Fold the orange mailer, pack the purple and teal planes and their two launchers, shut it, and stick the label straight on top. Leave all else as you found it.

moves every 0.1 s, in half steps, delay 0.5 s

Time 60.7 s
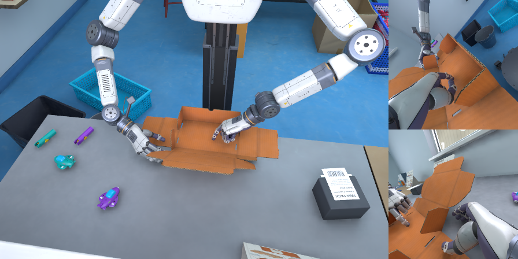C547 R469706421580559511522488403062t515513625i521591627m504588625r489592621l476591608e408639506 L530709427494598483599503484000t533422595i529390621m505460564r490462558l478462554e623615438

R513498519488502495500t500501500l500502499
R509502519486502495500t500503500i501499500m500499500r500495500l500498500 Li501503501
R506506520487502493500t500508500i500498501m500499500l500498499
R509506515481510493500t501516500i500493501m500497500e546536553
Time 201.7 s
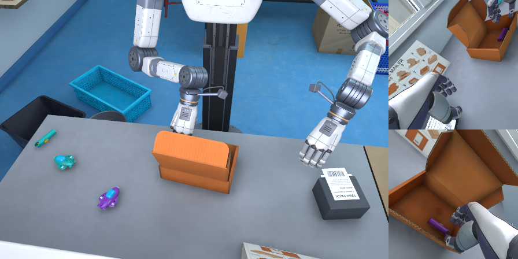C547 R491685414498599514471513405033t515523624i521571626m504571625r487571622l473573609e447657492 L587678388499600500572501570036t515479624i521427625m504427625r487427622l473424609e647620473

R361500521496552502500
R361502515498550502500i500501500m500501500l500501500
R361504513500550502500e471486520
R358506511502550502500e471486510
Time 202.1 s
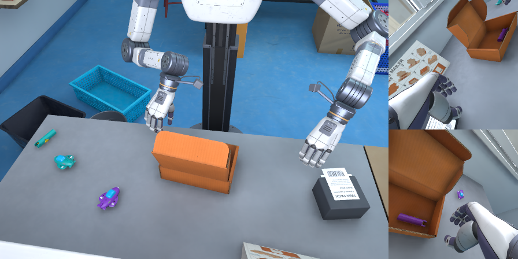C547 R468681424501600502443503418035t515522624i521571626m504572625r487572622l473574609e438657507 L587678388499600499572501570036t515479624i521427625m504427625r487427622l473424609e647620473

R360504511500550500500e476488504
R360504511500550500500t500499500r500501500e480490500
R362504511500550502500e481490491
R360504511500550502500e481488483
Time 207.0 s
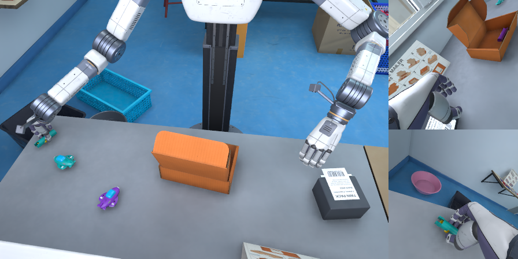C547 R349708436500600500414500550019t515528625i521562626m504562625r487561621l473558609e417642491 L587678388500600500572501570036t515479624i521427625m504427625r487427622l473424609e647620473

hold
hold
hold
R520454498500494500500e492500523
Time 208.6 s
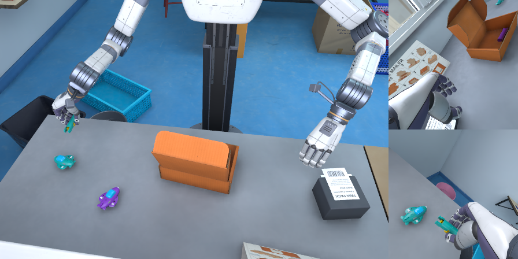C547 R388683432499600500400499504019t515528625i521562626m504561626r487561621l473556609e421649513 L587678388499600500572501570036t515479624i521427625m504427625r487427622l473424609e647620473

R651496486500446500500e523512490
R651496486500446498500e527512484
R651496486500446498500e530514476
R649496483502448498500e537516465
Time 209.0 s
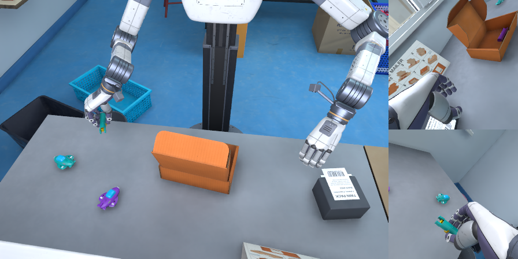C547 R417682430500600500405500469019t515528625i521562626m504561626r487561621l473556609e425652518 L587678388500600500572501570036t515479624i521427625m504427625r487427622l473424609e647620473

R647498477504452498500i500489497e547518452
R646500465506458496500e559518435
R641502455508466493500e570516424
R640502447510470493500e580510418
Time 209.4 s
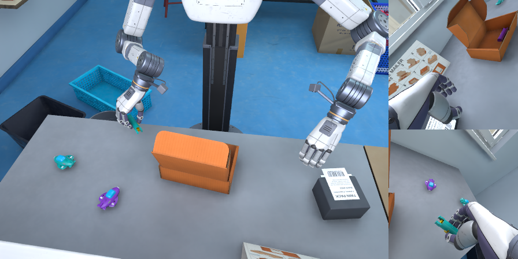C547 R446681428500600500422499437019t515528625i521562626m504561626r487561621l473556609e429654517 L587678388500600500572501570036t515479624i521427625m504427625r487427622l473424609e647620473

R640502445510470493500e584502417
R640504445510470495500e584496419
R636510445508472493500e584490423
R612540447508476495500e570488443
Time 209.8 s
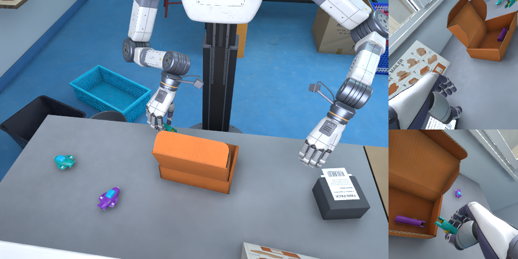C547 R474681423500600502445502417019t515528625i521561626m504561626r487561621l473556609e438657508 L587678388500600500572501570036t515479624i521427625m504427625r487427622l473424609e647620473

R586572449506482496500e553488462
R543592463504490498500e527494486
R514592477e510500501
R497578490e499504510
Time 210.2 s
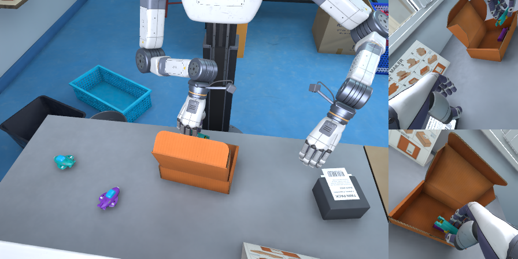C547 R502682413503600510462510408019t515528625i521561626m504561626r487561621l473556609e454658492 L587678388500600500572500570036t515479624i521427625m504427625r487427622l473424609e647620473

R496560498
R496542500
R498530500t500512497i499492497m500496498
R498516500t500504499i500497499m500499499
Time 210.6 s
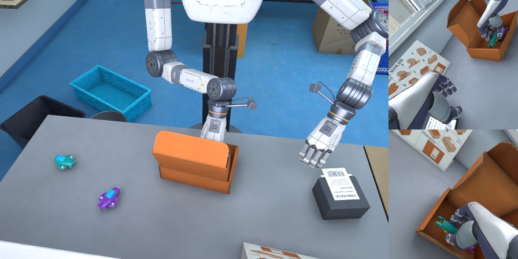C547 R516694404503599514473514405019t515528625i521561626m504561626r487561621l473556609e466656483 L587678388500600500572501570036t515479624i521427625m504427625r487427622l473424609e647620473

Rt500499500i500501500m500501500r500501500l500501500
Rt500497500i500503500m500503500r500504500l500504500
Rt500496500i500505500m500505500r500506500l500506500
Rt500493499i500511499m500509500r500509500l500513500
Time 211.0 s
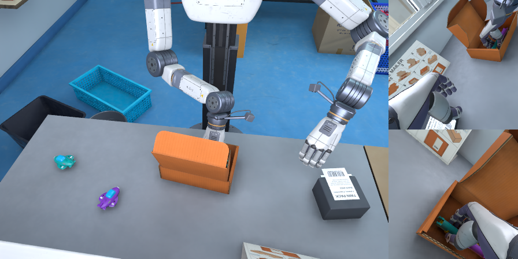C547 R516705403504599514473514405019t515528625i521561626m504561626r487561621l473556609e466656484 L587678388500600500572501570036t515479624i521427625m504427625r487427622l473424609e647620473

Rt500498500i500507500m500506500l499512500
Ri500504500l500509500
R500498500t500502500l500504500
R500484500i500500499
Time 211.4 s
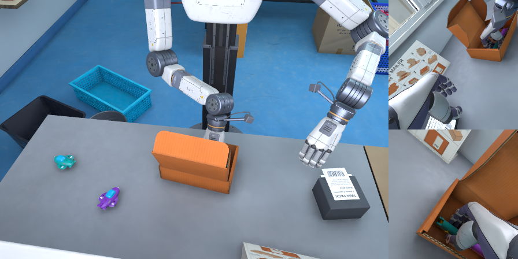C547 R516707404504599513473514405024t515525625i521564626m504563625r487563621l473559609e466657484 L587678388500600500572501570036t515479624i521427625m504427625r487427622l473424609e647620473

R500466500
R500438502t500501500i500499500
R502416506
R505404516
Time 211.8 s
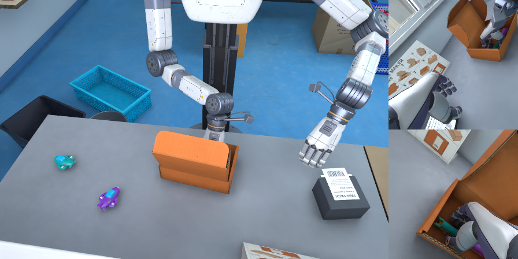C547 R516707404504599513473514405034t515522625i521571626m504570625r487571621l473572609e466657484 L587678388500600500572501570036t515479624i521427625m504427625r487427622l473424609e647620473

R500408526500500500500e494498494
R461438535496500500500e461504515
R415470543494500502500e425510542
R385490547492500503500e402510562
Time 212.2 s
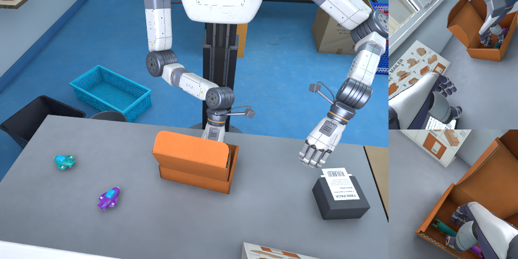C547 R516701404504599513472514405033t515523624i521571625m504570625r487571621l473573609e466656484 L587678388500600500572501570036t515479624i521427625m504427625r487427622l473424609e647620473

R379492547492500503500
R379492547492500503500
R383494545492500503500
R381494545492498503500
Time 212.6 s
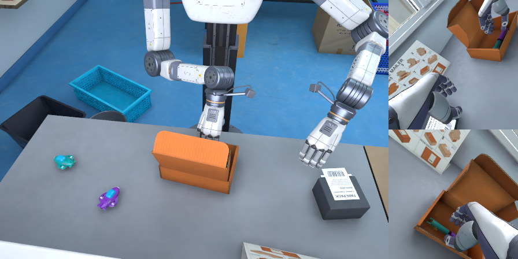C547 R512683409504599511472512405032t515523624i521570626m504570625r487571621l473573609e464656484 L587678388499600500572501570036t515479624i521427625m504427625r487427622l473424609e647620473

R381494543492496503500e392464578
R379494541494490502500e384446577
R376494538496482502500
R376492534498470502500
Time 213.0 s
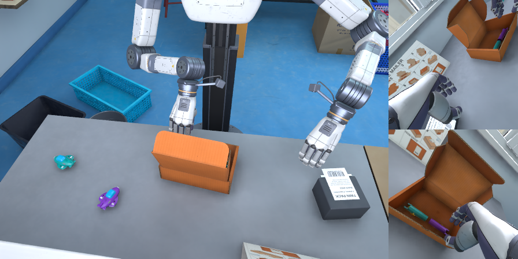C547 R492682416502600506472507404032t515523624i521570626m504570625r487571621l473573609e445657497 L587678388499600500572501570036t515479624i521427625m504427625r487427622l473424609e647620473

R376492530498462500500
R376492528500458500500
R376494526500458500500
R376494526500458500500
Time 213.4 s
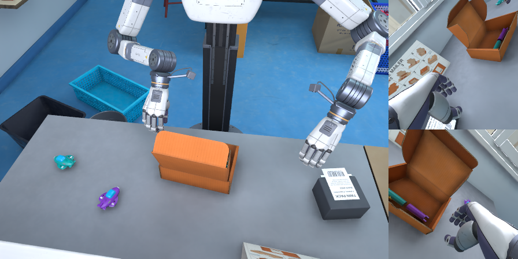C547 R469681425501600501475501403032t515523624i521570626m504570625r487571621l473573609e424651512 L587678388499600500572501570036t515479624i521427625m504427625r487427622l473424609e647620474

R383492523500460498500
R421492514500474498500
R464496505
R496500500500498500500
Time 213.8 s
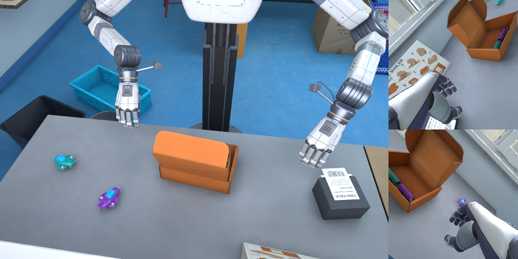C547 R442679431500600500502500400032t515523624i521570626m504570625r487571621l473573609e400629525 L587678388499600500572501570036t515479624i521427625m504427625r487427622l473424609e647620474

R500500500
hold
B500496500
B500483500
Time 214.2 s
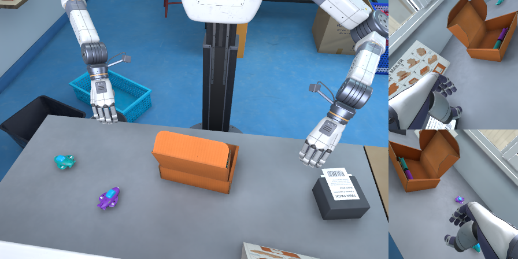C547 R423678435500600500524500403032t515523624i521570626m504570625r487571621l473573609e385598527 L587678388500600500572501570036t515479624i521427625m504427625r487427622l473424609e647620474

B500467500
B500457500
B500457500
B500466500
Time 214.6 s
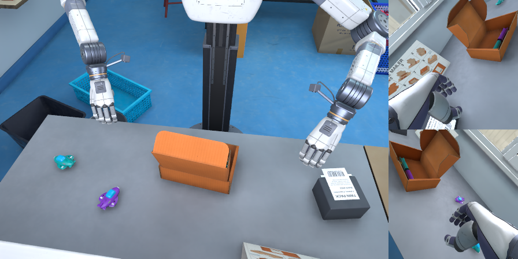C547 R423678435500600500524500403032t515523624i521570626m504570625r487571621l473573609e385597527 L587678388500600500572501570036t515479624i521427625m504427625r487427622l473424609e647620473

B500483500
hold
hold
hold
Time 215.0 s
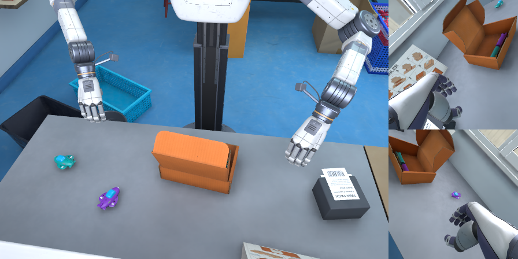C547 R410678437500600500524500403032t515523624i521570626m504570625r487571621l473573609e374597529 L573678390499600500572501570036t515479624i521427625m504427625r487427622l473424609e636620475

hold
hold
hold
hold
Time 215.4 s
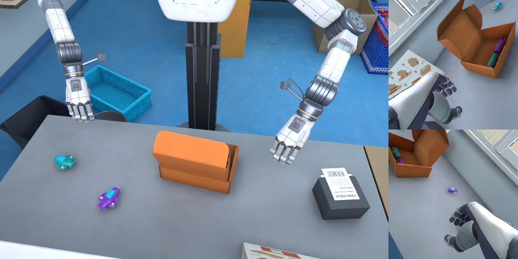C547 R403678438500600500524500403032t515523624i521570626m504570625r487571621l473573609e364597530 L566678391500600500572500570036t515479624i521427625m504427625r487427622l473424609e626620476

hold
hold
hold
hold
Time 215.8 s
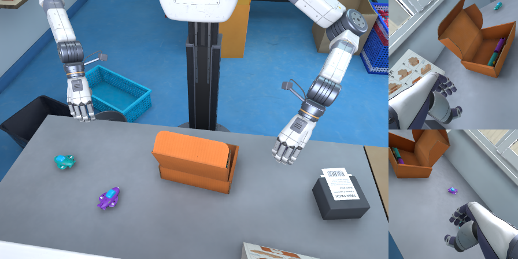C547 R403678438500600500524500403032t515523624i521570626m504570625r487571621l473573609e365597530 L567678391500600500572501570036t515479624i521427625m504427625r487427622l473424609e627620476

hold
R502498500e498498498 Le502504500
Re496498498 L502498500e504508500
R500498500e494496496 L500498500e506512498
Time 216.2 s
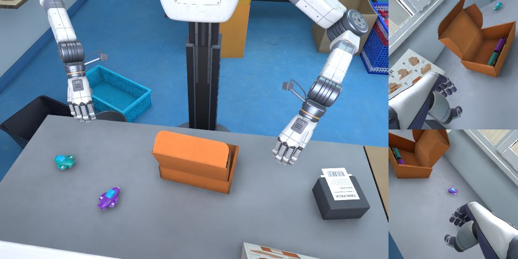C547 R403678438500600500524500403032t515523624i521570626m504570625r487571621l473573609e365597530 L567678391499600500572501570036t515479624i521427625m504427625r487427622l473424609e627620476

Re492494495 Le508516497
Re491492493 Le508520497
Re491490491 Le508522497
Re491484489 L500498500e508524495
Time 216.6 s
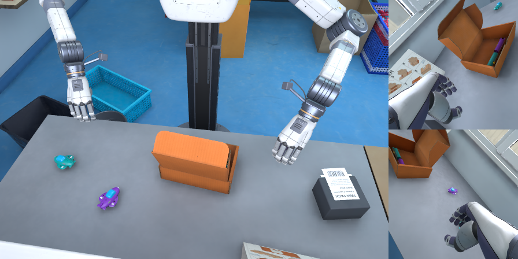C547 R403678438500600500524500403032t515523624i521570626m504570625r487571621l473573609e365597530 L567678391500600500572501570036t515479624i521427625m504427625r487427622l473424609e627621476

Re493478486 Le508526495
Re495474484 Le508526495
Re499472484 Le508526495
Re501472484 Le508528495
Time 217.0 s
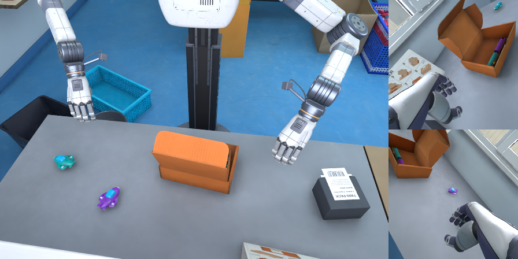C547 R403678438500600500524500403032t515523624i521570626m504570625r487571621l473573609e363596529 L567678391500600499572501570036t515479624i521427625m504427625r487427622l473424609e628624476

Re505472486 Le508530493
Re507474487 Le506530494
Re509478489 Le506530494
Re512482493 L500500500e504528494
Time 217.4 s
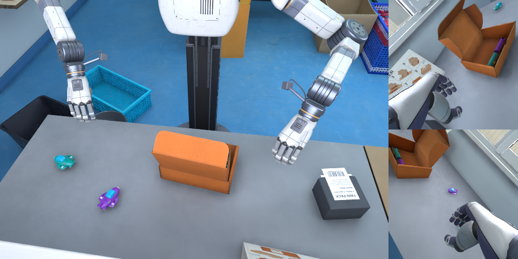C547 R403678438500600500524500403032t515523624i521570626m504570625r487571621l473573609e362593527 L567678391500600499572501570036t515479624i521427625m504427625r487427622l473424609e630628475

R500502500e510488495 Le504524494
Re510490497 Le502520496
L500502500
Re506496498 Le500510498
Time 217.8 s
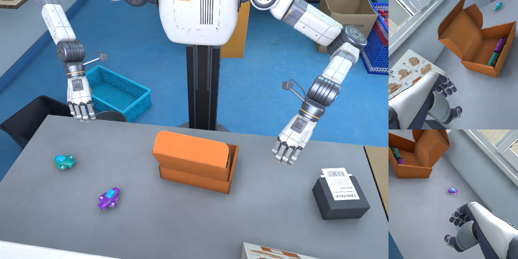C547 R403678438500600500524500403032t515523624i521570626m504570625r487571621l473573609e363588524 L567678391500600499572501570036t515479624i521427625m504427625r487427622l473424609e631634474

hold
hold
hold
hold
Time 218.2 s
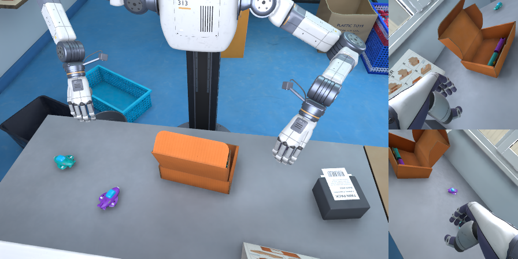C547 R403678438500600500524500403032t515523624i521570626m504570625r487571621l473573609e365585523 L567678391500600500572501570036t515479624i521427625m504427625r487427622l473424609e632639473

hold
Re495524514
Re490544527
Re488556531
Re492550525
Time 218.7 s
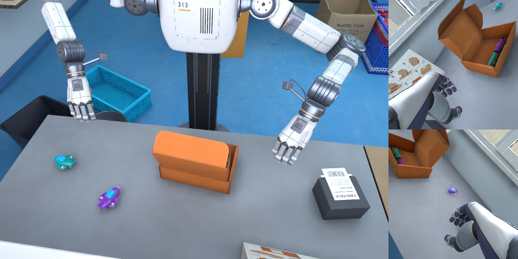C547 R403678438500600500524500403032t515523624i521570626m504570625r487571621l473573609e365584523 L567678391500600500572501570036t515479624i521427625m504427625r487427622l473424609e632640473

Re494546521
R500502500e495538518
Re497532514
Re499530510
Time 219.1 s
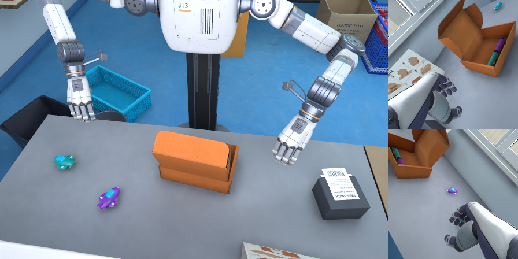C547 R403678438500600500524500403032t515523624i521570626m504570625r487571621l473573609e364588525 L567678391499600500572501570036t515479624i521427625m504427625r487427622l473424609e632640473

Re499522508
Re499520508
hold
Re498518506
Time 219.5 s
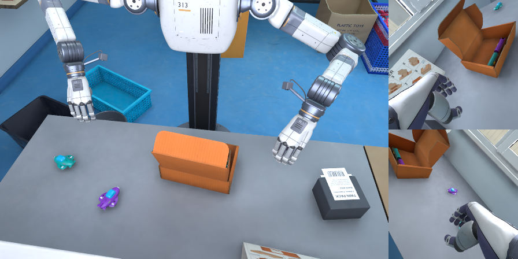C547 R403678438500600500524500403032t515523624i521570626m504570625r487571621l473573609e363597529 L567678391499600500572501570036t515479624i521427625m504427625r487427622l473424609e632640473

hold
Re498516506
hold
Re498514504
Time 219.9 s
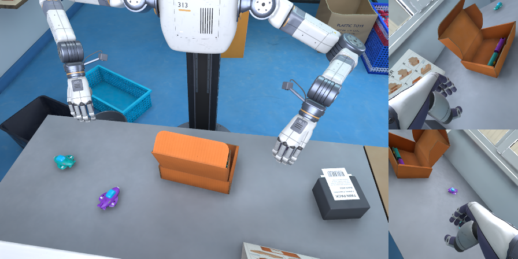C547 R403678438500600500524500403032t515523624i521570626m504570625r487571621l473573609e363602531 L567678391500600500572501570036t515479624i521427625m504427625r487427622l473424609e632640473

hold
Re500516506 Le500498500
hold
hold
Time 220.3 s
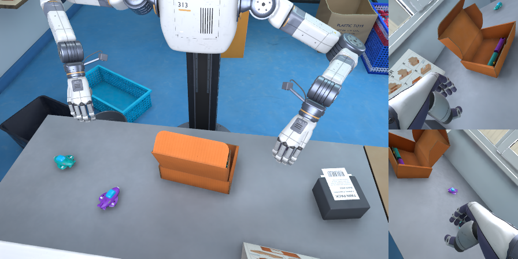C547 R403678438500600500524500403032t515523624i521570626m504570625r487571621l473573609e363604532 L567678391500600500572501570036t515479624i521427625m504427625r487427622l473424609e632640473

Re500512504 Le500500500
hold
Re500516504 Le500500500
hold
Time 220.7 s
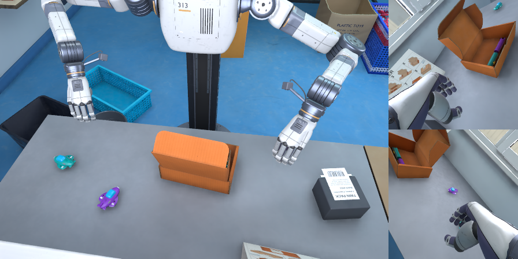C547 R403678438500600500524500403032t515523624i521570626m504570625r487571621l473573609e363606533 L567678391500600500572501570036t515479624i521427625m504427625r487427622l473424609e632640473

hold
Re500512504 Le500500500
hold
Re502518504 Le500500500
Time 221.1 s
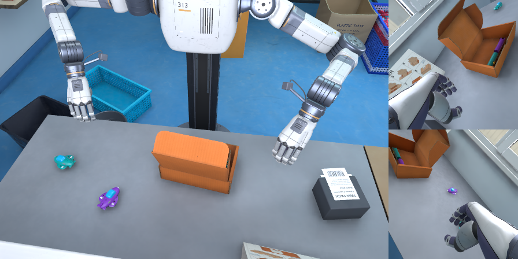C547 R403678438500600500524500403032t515523624i521570626m504570625r487571621l473573609e363609534 L567678391500600500572501570036t515479624i521427625m504427625r487427622l473424609e632640473

hold
Re502512506
hold
hold
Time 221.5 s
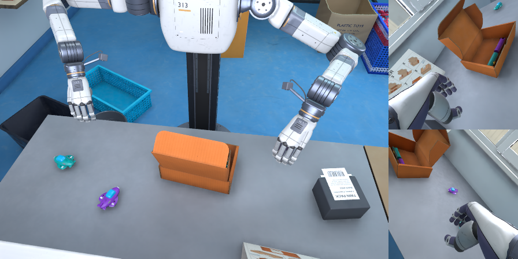C547 R403678438500600500524500403032t515523624i521570626m504570625r487571621l473573609e363610534 L567678391500600500572501570036t515479624i521427625m504427625r487427622l473424609e632640473

hold
R514502453500484500500t500499500i500501500m500501500r500501500l500501500
R529504406500468500500t500497500i500503500m500502500r500502500l500503500
R540506373500458500500
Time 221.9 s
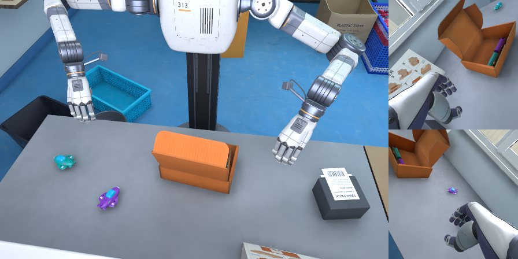C547 R403678438500600500524500403032t515523624i521570626m504570625r487571621l473573609e363613535 L567678391500600500572501570036t515479624i521427625m504427625r487427622l473424609e632640473

R540508369500458500500t500497500i500503500m500503500r500503500l500503500
R540506373500458500500
R539504375500460500500t500498500i500502500m500503500r500503500l500502500 L500498502
R537504377500460500500
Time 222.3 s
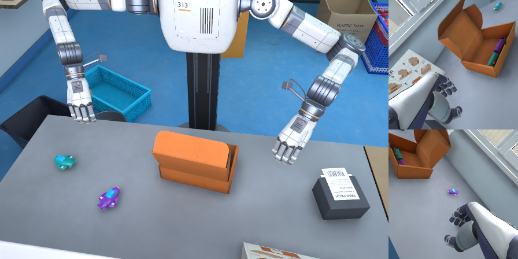C547 R405678433500600500530500405033t515523624i521571626m504571625r487571621l473573609e363613532 L567678391500600499572501570036t515479624i521427625m504427625r487427622l473424609e632640473

R538506373498458500500t500498500i500502500m500502500r500502500l500502500
R538508373498458500500t500498500e566528371
R538510373498458500500t500498500i500502500m500502500r500502500l500502500e582538371
R535526383498462500500e591550383
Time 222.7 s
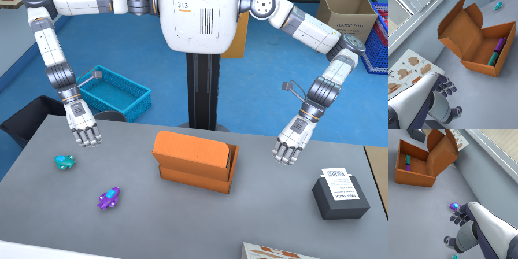C547 R412680409500600501555501417039t515520624i521574626m504574626r487575622l473577609e363605501 L567678391500600500572500570036t515479624i521427625m504427625r487427622l473424609e632640473

R532548399498466500500t500499500e600562392
R519560438498480500500
R506556473
R496534498
